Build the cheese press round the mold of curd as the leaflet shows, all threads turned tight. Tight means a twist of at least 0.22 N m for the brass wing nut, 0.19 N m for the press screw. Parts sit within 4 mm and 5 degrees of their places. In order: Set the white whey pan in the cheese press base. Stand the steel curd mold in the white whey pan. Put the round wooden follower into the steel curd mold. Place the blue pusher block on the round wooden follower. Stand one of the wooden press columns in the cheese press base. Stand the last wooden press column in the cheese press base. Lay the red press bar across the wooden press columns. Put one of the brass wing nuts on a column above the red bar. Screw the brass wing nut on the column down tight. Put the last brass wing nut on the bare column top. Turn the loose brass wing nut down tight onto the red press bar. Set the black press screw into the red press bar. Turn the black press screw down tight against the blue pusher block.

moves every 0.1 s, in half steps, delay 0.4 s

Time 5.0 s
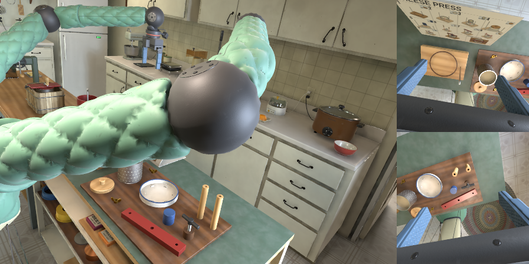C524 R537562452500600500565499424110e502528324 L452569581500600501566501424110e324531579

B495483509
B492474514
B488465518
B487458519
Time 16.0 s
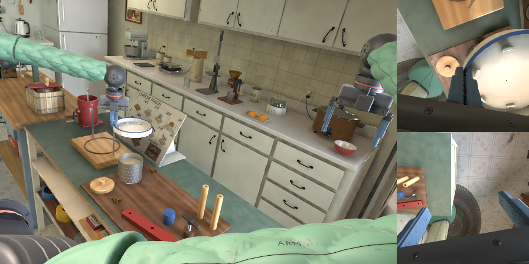C524 R607562410500600500587500451110e579539289 L425625518500600500598500521002e303552486

L419466570e478504490
L423474568500498500500e486504494
L427486563e492506498
L437500553e496508500
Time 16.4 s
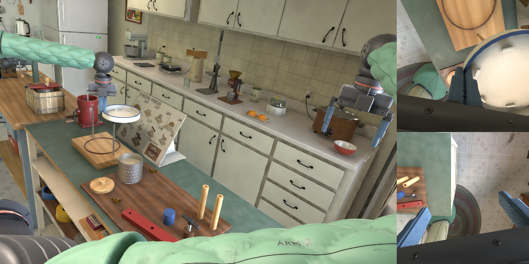C524 R607562410500600500587500451110e579540289 L408617533500600500598500522002e292553482

L447518545e498512502
L457532537e502518506
L467548529e506518508
L474564521502498498500e508520510
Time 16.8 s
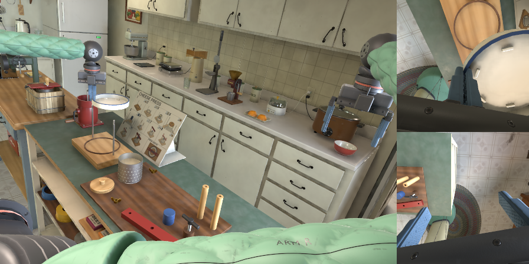C524 R607562410500600500587500451110e579539289 L392611547500600499597500523002e285554479

L484582510e508528512
L492596502e514530516
L498606500e518532518
L500610498e522532520
